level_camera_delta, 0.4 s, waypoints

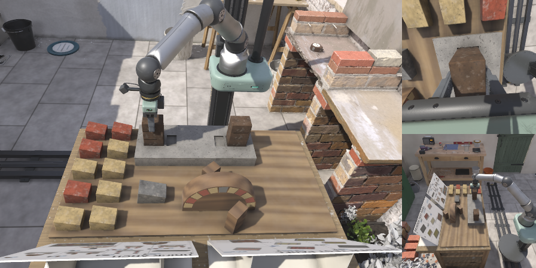R -132 703 762, 0 100 0, -5 0 100, 56. Base. Camera 858, 5 70 71, 100 -7 0

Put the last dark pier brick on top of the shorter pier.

R500499500499500500516
